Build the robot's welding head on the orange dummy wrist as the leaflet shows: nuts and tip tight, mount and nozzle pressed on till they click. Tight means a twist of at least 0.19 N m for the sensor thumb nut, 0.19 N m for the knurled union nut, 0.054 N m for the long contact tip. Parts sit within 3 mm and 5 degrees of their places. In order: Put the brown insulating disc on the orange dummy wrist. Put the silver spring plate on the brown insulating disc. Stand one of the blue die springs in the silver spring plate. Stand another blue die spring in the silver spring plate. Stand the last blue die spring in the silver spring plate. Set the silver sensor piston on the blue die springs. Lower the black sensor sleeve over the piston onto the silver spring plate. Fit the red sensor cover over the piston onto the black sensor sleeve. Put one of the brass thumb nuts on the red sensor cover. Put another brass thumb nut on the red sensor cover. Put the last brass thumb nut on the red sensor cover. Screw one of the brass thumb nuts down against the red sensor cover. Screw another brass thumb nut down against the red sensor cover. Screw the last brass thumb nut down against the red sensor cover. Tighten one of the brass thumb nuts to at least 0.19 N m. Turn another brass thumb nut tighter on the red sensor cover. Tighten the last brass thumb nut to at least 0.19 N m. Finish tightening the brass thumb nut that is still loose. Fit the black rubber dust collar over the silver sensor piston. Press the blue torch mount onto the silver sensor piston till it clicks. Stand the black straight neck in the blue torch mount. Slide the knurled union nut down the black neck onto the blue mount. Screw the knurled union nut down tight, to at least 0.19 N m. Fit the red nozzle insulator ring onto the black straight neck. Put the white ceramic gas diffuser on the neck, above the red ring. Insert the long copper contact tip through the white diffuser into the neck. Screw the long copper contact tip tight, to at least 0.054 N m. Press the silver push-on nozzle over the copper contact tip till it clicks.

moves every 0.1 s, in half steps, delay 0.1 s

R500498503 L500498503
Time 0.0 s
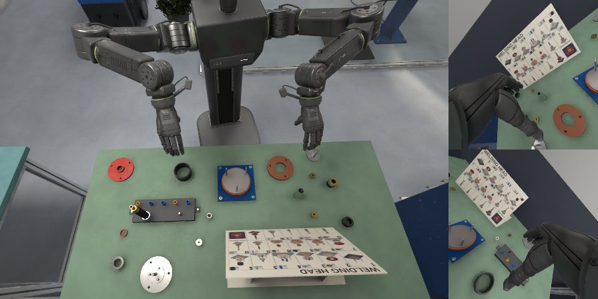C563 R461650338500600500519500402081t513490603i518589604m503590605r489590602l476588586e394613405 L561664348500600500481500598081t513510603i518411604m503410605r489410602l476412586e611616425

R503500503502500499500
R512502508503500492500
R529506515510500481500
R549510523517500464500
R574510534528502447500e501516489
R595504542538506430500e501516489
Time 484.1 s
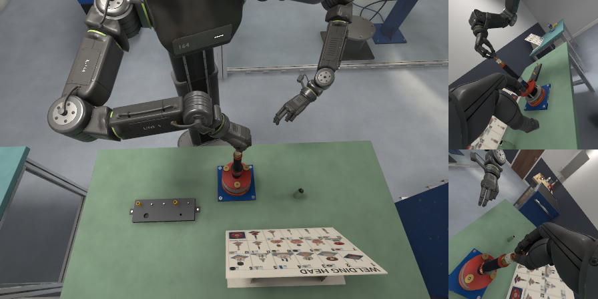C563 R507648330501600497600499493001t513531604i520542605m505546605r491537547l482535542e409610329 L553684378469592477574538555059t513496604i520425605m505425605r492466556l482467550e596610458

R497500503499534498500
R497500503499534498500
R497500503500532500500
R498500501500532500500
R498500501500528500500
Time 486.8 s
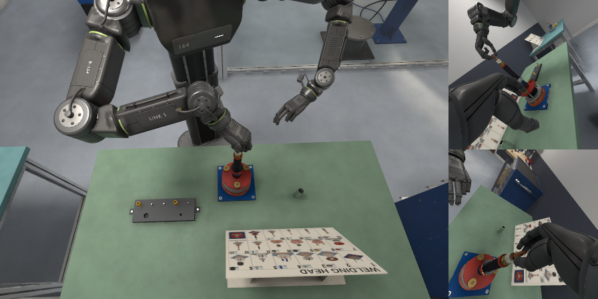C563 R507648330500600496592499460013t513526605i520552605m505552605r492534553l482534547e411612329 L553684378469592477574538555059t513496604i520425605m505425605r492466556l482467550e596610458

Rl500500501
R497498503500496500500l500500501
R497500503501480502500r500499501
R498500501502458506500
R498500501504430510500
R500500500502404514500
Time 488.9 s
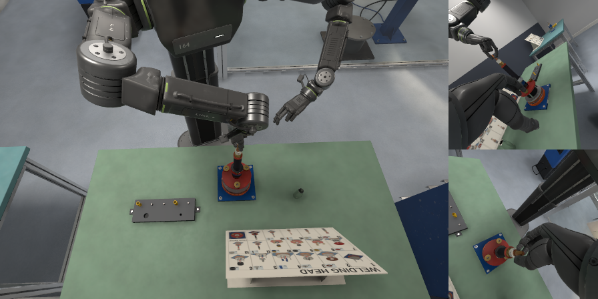C563 R507649330515594469460534585008t513529605i520550605m505549605r492534555l482533550e444574328 L553684378469592477574538555059t513496604i520425605m505425605r492466556l482467550e596610458

R497498503500496500500t500500499i500501500m500495500
Rt500500499m500495500
Rt500506498i500497499m500499499
Rt501512497i499494499m500498498r500500498l500500499
R496500501500508500500l501500498
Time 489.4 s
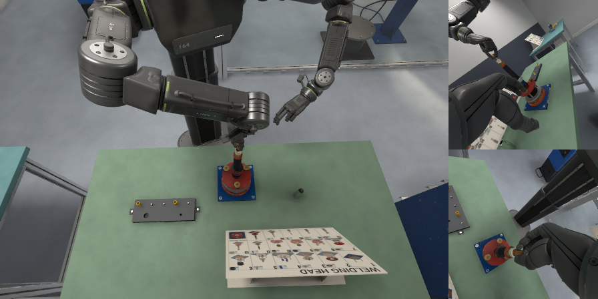C563 R508649330516594470457534584004t513531604i520550605m505545605r492534555l482533550e445573328 L553684378469592477574538555059t513496604i520425605m505425605r492466556l482467550e596610458

R498500501500548500500t501511497i499494498m500497498r500500497e493492501
R501500502499596498500i499493497m500497498l501500498
R501500502499632498500r500500498l500500498e476480500
R501498502500650500500t503512496i498493498r500500498l500500498
R503498500502656499500t504513495i498493498m500497499r500500498l500500498e476462505
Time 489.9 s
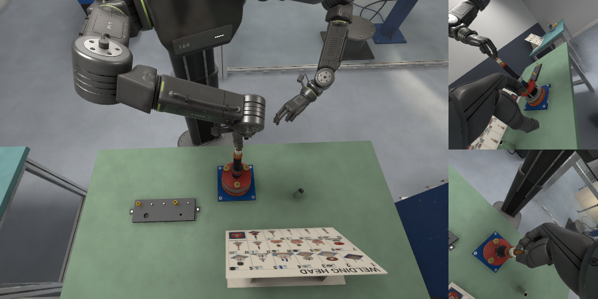C563 R507649330499594465503535594000t511533604i521549605m505543604r492533552l482533547e443572328 L553684378469592477574538555059t513496604i520425605m505425605r492466556l482467550e596610458

R502498499502658499500t505515494i498492497r500500498
R502498499500660497500i498491497r500500498l500501498e479456510
R500498497500660497500t505514495r500501498e474468507
R499498498502660496500l500501498e476476505
R497498497502658496500e476492500
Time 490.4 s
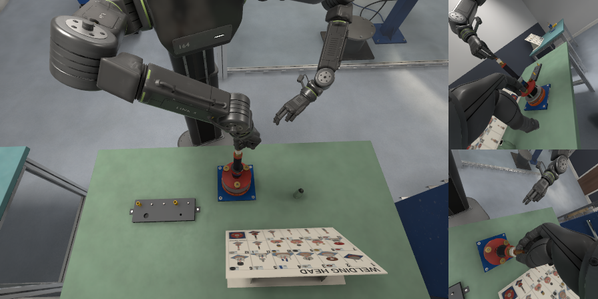C563 R507649329468593484584536541000t511534604i520549606m506543604r492534549l482534544e438564329 L553684378469592477574538555059t513496604i520425605m505425605r492466556l482467550e596610458

R497498497500658497500e484494500
R497498497500660497500t505514495i498490496r500501499l500501499e497492503
R497498497499660498500e508494503
R496498498497660497500
R496498498496660498500
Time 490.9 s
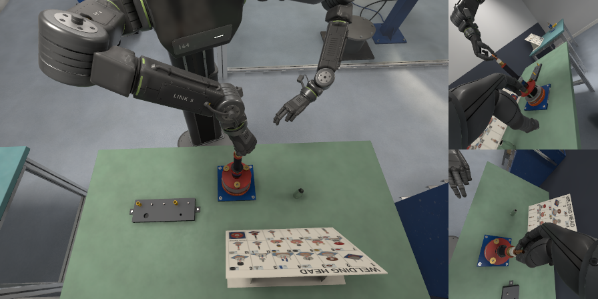C563 R507649330472594521576535445000t511534604i521549605m506543604r492535547l482535543e436562330 L553684378469592477574538555059t513496604i520425605m505425605r492466556l482467550e596610458

R496498498497660500500t506514494m499498499r499501499
R494498500497660500500e537512503
R494498500498660501500
R492498499498660501500t507513495i497489496m500499500
R491498502498652501500e545500512
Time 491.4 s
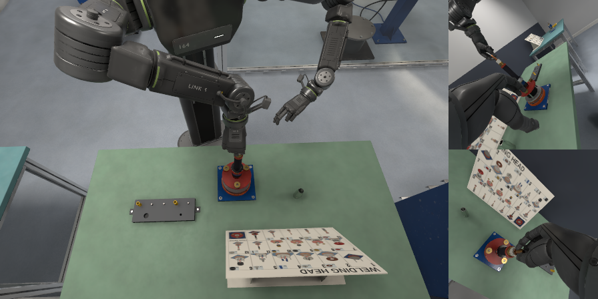C563 R507649330506594535486535407000t511535604i521550605m505542604r491536547l482535542e441561331 L553684378469592477574538555059t513496604i520425605m505425605r492466556l482467550e596610458

R493498504498612501500m500497498e539492514
hold
hold
Rt506508497i497491497m500499500
hold
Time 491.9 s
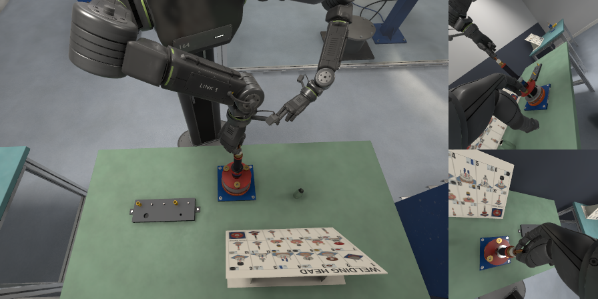C563 R507649330524594525437534431000t512535604i521550606m505542603r491536547l482535542e447561333 L553684378469592477574538555059t513496604i520425605m505425605r492466556l482467550e596610458

hold
R497498500500498500500t505507498i498492498m500500499
R497498500501486502500t501503499i500497499m500501500
R499498498501446502500t500499500i501500500
R502498499500402500500i500501500m500502501
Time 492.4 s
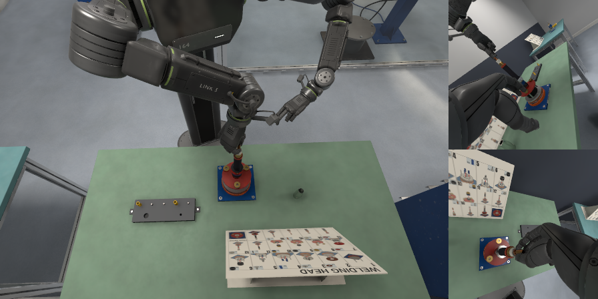C563 R507649330522594526439534428000t512533604i521551606m505542603r491536547l482535542e447561333 L553684378469592477574538555059t513496604i520425605m505425605r492466556l482467550e596610458

R502498499502368499500t500499500i499502500m500503501e453522480
R503498500502352499500t500498500i499502500m500504501
R503500500499346498500t500496500i500504499m500506500
R501500502499342498500m500506500e450524482
R501500502499342498500
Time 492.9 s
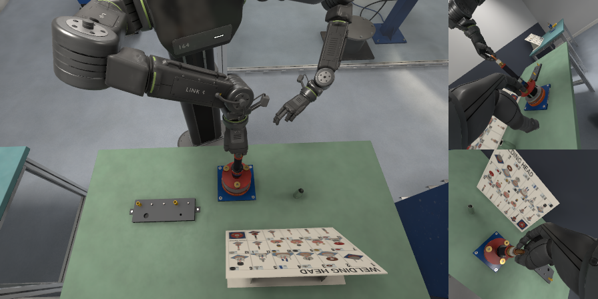C563 R507649330493594534518535408008t512530604i521555606m505546603r491536547l482535542e439564330 L553684378469592477574538555059t513496604i520425605m505425605r492466556l482467550e596610458

R501498504499342498500i500499500
R500498506500342497500i500498500m500499500e467534486
R498498504500342497500
R498498504500342497500
R498498504500342497500
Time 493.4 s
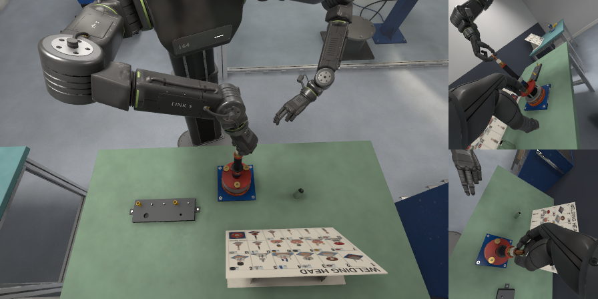C563 R507649330466594510590535473010t512529604i521554605m505548604r491536547l482535542e432570327 L553684378469592477574538555059t513496604i520425605m505425605r492466556l482467550e596610458

R497498505500342497500e502552490
R497498505500342497500
R495498507500340497500e529538496
R494500505502340499500e537528500
R494500505502340499500e548496506
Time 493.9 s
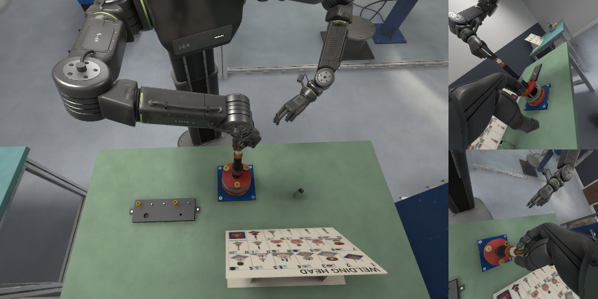C563 R507649329475594475566535566010t512529604i521554605m505548604r491536547l482535542e432580325 L553684378469592477574538555059t513496604i520425605m505425605r492466556l482467550e596610458

R494500505502340499500e560468514
R494498502502342499500e568440523
R493498501500350500500t500502500i499497500m501501502r501498509l501497508e559448523
R494496500500390500500t500504500i499495500m501498502
Ri499495500r500499507
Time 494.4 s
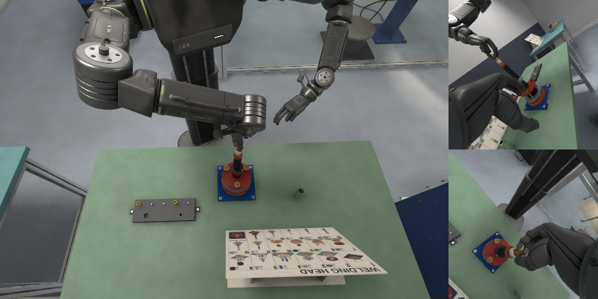C563 R507649330510594467474534590009t512529604i520553605m505549605r492534551l482533546e443574327 L553684378469592477574538555059t513496604i520425605m505425605r492466556l482467550e596610458

R496498501500472500500t500504500i500495500m500495500
Rt501502499i500498499m500498499
Rt501508497i499496498m499496497r500500499l500501499
Rt502514494i498494497m499495496r500500497l501500498
Rt501514494i498493497l501500498
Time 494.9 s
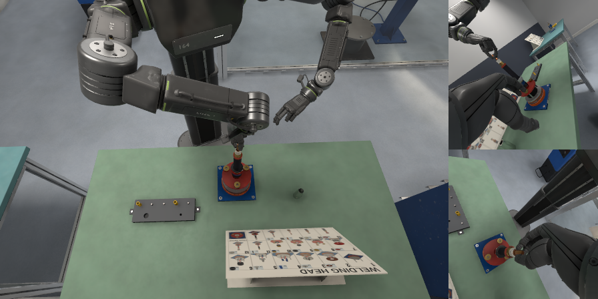C563 R507649330516594470457534584003t513532604i520550605m505545604r492534555l482533550e445573328 L553684378469592477574538555059t513496604i520425605m505425605r492466556l482467550e596610458

R498498501500508500500t501510497i499493498m500498500l501500498
R498498501500550500500t501507498i499493498m500501501r500500498l500500498e494494500
R500498503500596500500r500500498l500500498
R501500502500632500500r500500498l500500498e479480500
R501500502500648500500t502510497i499492498m500498500r500500498l500500498
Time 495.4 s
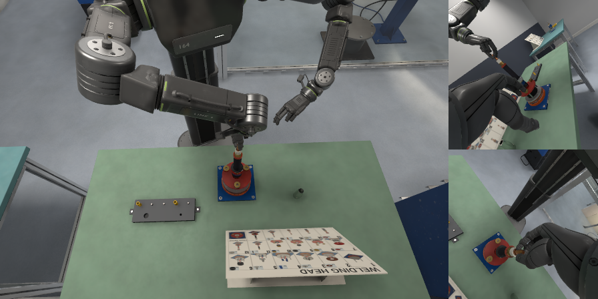C563 R508649330506594466484534593001t511533604i520550605m505544604r492534551l482533546e444572328 L553684378469592477574538555059t513496604i520425605m505425605r492466556l482467550e596610458

R502498499500656500500t503511496i499492497m500498499r500500498e477460507
R502498499502658499500t503513495i498492497m500498499r500500498l500501498e473464505
R502498499500660497500i498492497r500501498e475462508
R500498497500660497500i498491497m500497499e474468507
R500498497500660497500l500501499e474480504
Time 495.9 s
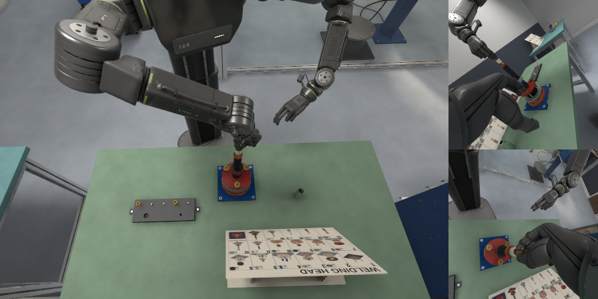C563 R507649329472594478573535558000t511534603i520549605m505543604r492534548l482534544e439565329 L553684378469592477574538555059t513496604i520425605m505425605r492466556l482467550e596610458

R499498498502658499500e480488501
R499498498500658497500e486490502
R497498497500660497500t505512496m500496498r500501499l500501500e496496501
R497498497499660498500e505494503
R497498497499660498500
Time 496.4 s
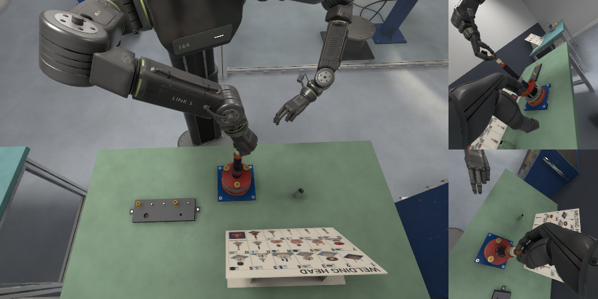C563 R507649330468594514586535463000t511534604i521549605m505542604r492535547l482535543e435562330 L553684378469592477574538555059t513496604i520425605m505425605r492466556l482467550e596610458

R496498498497660500500
R495498497497660500500e538494510
R493498498497660500500e535508504
R492498499498660501500
R491498502498660501500
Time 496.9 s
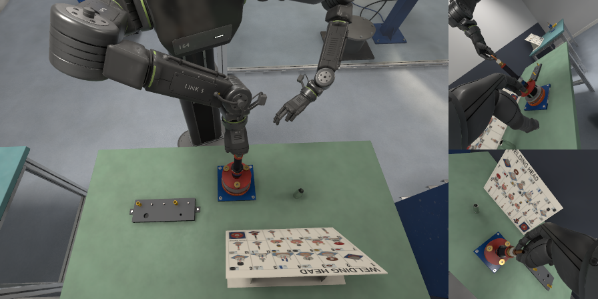C563 R507649330498594535507535407000t511534604i521549605m505542604r492535547l482535543e440561331 L553684378469592477574538555059t513496604i520425605m505425605r492466556l482467550e596610458

R491498502500652503500
R494498505500612503500t505513495i497489496m500495498r499501500
R495498504500566503500
hold
Rt505508497i498491497m500498499
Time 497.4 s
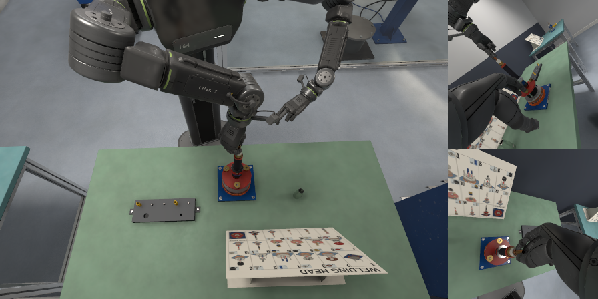C563 R508649330523594526438535430000t511534604i521549605m505542604r491536547l482535543e446563332 L553684378469592477574538555059t513496604i520425605m505425605r492466556l482467550e596610458

hold
hold
R497498503500496500500t504507498i498494498
R497498503500486500500t501502499i499498499m500499499
R497498500500446500500t500499500i500501500m500501500e487496498
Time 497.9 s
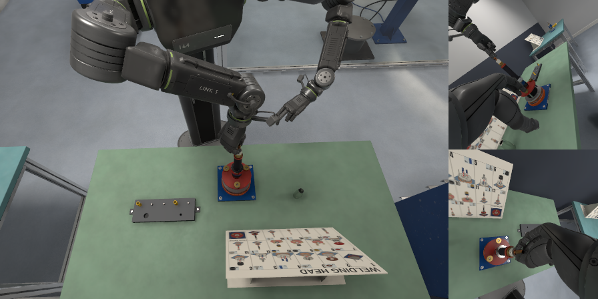C563 R507649330523594525436534431000t512533604i521549606m505542604r491536547l481535543e447563332 L553684378469592477574538555059t513496604i520425605m505425605r492466556l482467550e596610458

R500498500500402500500t500499500i500501500m500502500
R500498500500368500500t500498500i500502500m500503500e465500490
R500498500499352498500t500498500i500502500m500503501
R501498502499346498500t500496500i500504500m500505501e454508487
R501500502499342498500t500497500m500506501
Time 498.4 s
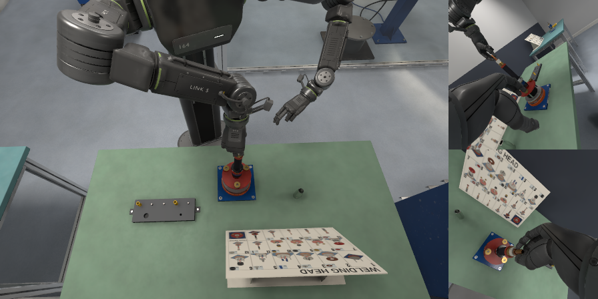C563 R507649330500594535498535406005t512531604i521553606m505544604r491536547l481535543e442563331 L553684378469592477574538555059t513496604i520425605m505425605r492466556l482467550e596610458

R503500503499342498500i500501500
R501500504499342498500i500498500m500504500e461526486
R500498503499342498500m500501500
R498498504499342498500m500499500
R498498504499342498500m500498500
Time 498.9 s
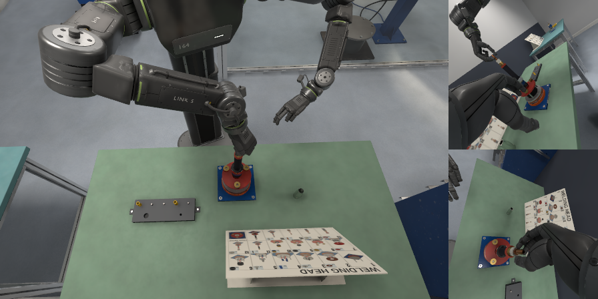C563 R507649330469594517582535454011t512528604i521553606m505550604r491536547l481535543e433567328 L553684378469592477574538555059t513496604i520425605m505425605r492466556l482467550e596610458

R498498504500342497500
R497498505502340499500m500498500e502560487
R497498505502340499500
R495500507502340499500e524548495
R495500507502340499500m501500499e533540498
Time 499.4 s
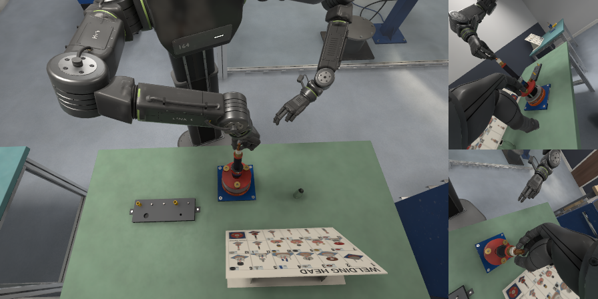C563 R507649329471594481579535551010t512528604i521553606m505547605r491536547l481535543e431577325 L553684378469592477574538555059t513496604i520425605m505425605r492466556l482467550e596610458

R492500507502340499500e546506505
R493500504500340500500e557466514
R491498502500342500500e562446520
R493498501500350500500t501502500i499495499m500500501r501498508l501497507e558450521
R494498502500390500500t501504501i499493500m499498502
